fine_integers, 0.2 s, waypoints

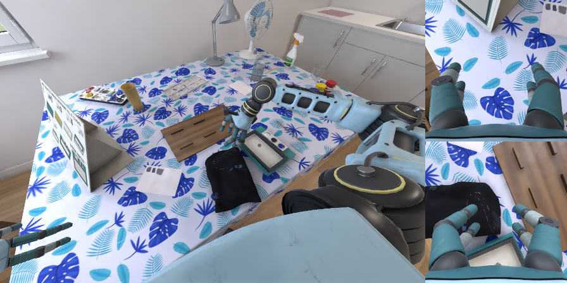R 423 -252 123, 11 43 -90, 96 -27 -1, 60, tips 19 -38 131, 19 38 131, -19 37 131, -19 -38 131. L 351 361 122, 46 -21 -86, -42 -91 0, 112, tips 19 66 131, 19 -66 131, -19 -66 131, -19 66 131. Base. Head -26 52. Camera 119 -33 566, 55 -27 -79, -44 -90 0
42332,-25215,12288,-22404,-17024,-5169,5981,1885,-3820,13080,1857,3782,13104,-1857,3747,13083,-1857,-3824,13111,35087,36066,12178,28611,-6364,7705,11170,1857,6610,13104,1857,-6613,13102,-1857,-6613,13102,-1857,6614,13101,0,0,0,-4538,9090

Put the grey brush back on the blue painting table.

42981,-21318,12257,-23931,-14669,-6216,6016,1886,-3833,13081,1857,3807,13088,-1857,3780,13085,-1857,-3855,13113,35102,36066,12174,28610,-6365,7709,11170,1857,6612,13103,1857,-6616,13100,-1857,-6616,13100,-1857,6616,13100,0,0,-1,-4538,9090
